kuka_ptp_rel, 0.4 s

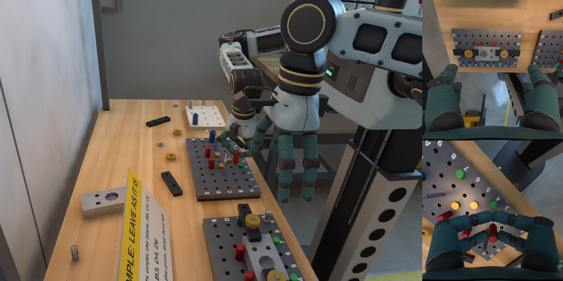R joints 74 16 -89 102 -100 96 133, 357 -4 75, -11 -11 -99, -69 72 0, 0, tips 19 -6 108, 19 7 108, -19 14 109, -19 -14 109. L joints 134 71 -120 118 -73 94 -46, 401 302 251, 0 0 -100, 0 -100 0, 112, tips 19 66 131, 19 -66 131, -19 -66 131, -19 66 131. Torso joints 739. Base. Camera 605 666 516, -20 -84 -50, -98 18 9

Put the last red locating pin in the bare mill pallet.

R: PTP_REL {A1 -0.76, A2 -0.25, A3 -0.78, A4 -0.73, A5 -0.93, A6 -0.87, A7 -0.28}
R: SET_thumb({thumb_x 0.0, thumb_y -0.9, thumb_z 1.9})
R: SET_index({index_x 0.0, index_y 1.4, index_z 1.6})
R: SET_middle({middle_x 0.0, middle_y 2.3, middle_z 1.8})
R: SET_ring({ring_x 0.0, ring_y -2.3, ring_z 1.8})
L: PTP_REL {A1 0.00, A2 0.11, A3 -0.02, A4 -0.02, A5 -0.05, A6 0.02, A7 -0.11}
